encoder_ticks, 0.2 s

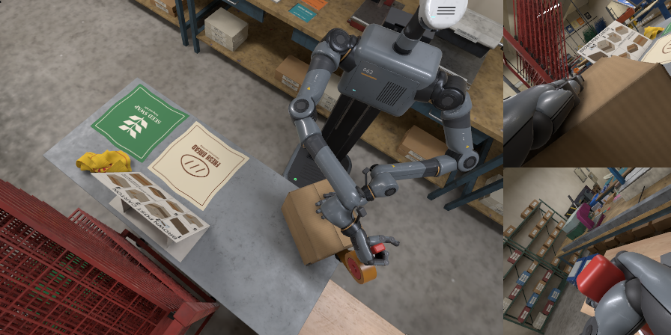R joints 76 17 -57 59 116 -24 49, 691 229 404, -28 95 -11, 95 25 -19, 11, tips 18 6 123, 24 34 75, 6 33 76, -12 30 73. L joints 12 48 -47 120 18 -29 26, 519 52 157, 30 -28 -91, -66 62 -41, 26, tips 52 -105 74, 33 -142 97, 6 -153 101, -22 -145 97. Torso joints 756. Base. Camera 1022 -149 1299, -40 -13 -91, -45 89 7
2907,2241,1399,2715,3363,1770,2601,11,18,6,123,24,34,75,6,33,76,-12,30,73,2182,2598,1517,3408,2248,1713,2344,26,52,-105,74,33,-142,97,6,-153,101,-22,-145,97,756,0,0,2048

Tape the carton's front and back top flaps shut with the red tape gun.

2932,2257,1369,2723,3362,1771,2644,11,19,6,123,24,34,72,6,34,72,-12,29,69,2187,2598,1512,3405,2253,1700,2345,23,51,-106,73,33,-141,98,6,-150,105,-22,-144,98,756,0,0,2048
